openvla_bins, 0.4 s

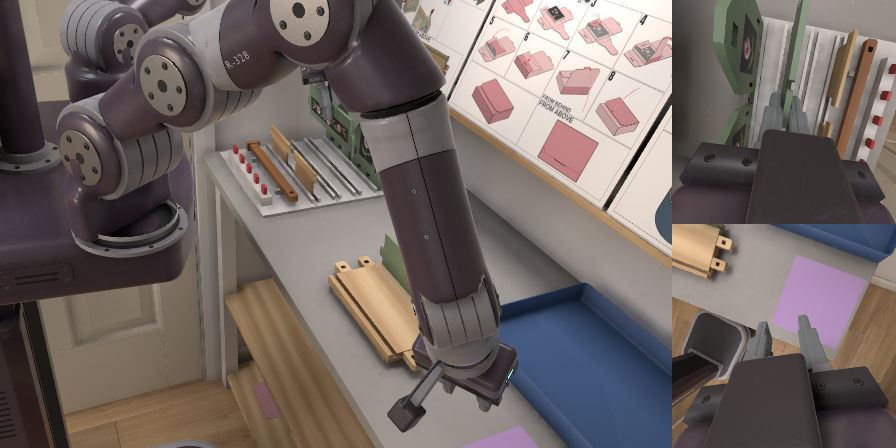R 153 187 755, 22 53 82, 82 35 -45, 34. L -10 -247 1488, 17 96 20, -91 23 -35, 10. Base. Camera 734, 7 -84 -53

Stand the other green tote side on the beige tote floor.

128 128 128 128 128 128 91 132 146 99 128 127 130 0 128 128 128
